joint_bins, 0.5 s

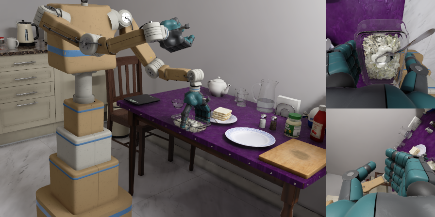R joints 75 3 42 -83 90 -91, 611 181 562, -30 95 -11, 40 2 -92, 26, tips 0 -28 180, 43 24 184, 14 24 184, -14 24 184, -43 24 184. L joints 20 29 79 -152 95 -89, 527 416 50, 6 0 -100, 0 -100 0, 140, tips 0 89 181, 43 -77 184, 14 -77 184, -14 -77 184, -43 -77 184. Torso joints 583. Camera 1826 -1060 765, -69 65 -32, 67 74 6

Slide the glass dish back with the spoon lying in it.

128 128 128 128 128 128 42 128 128 128 128 128 128 128 128 128 128 128 128 128 128 128 100 139 163 141 131 137 204 128 128 128 128 128 128 128 128 128 128 128 128 128 128 128 128
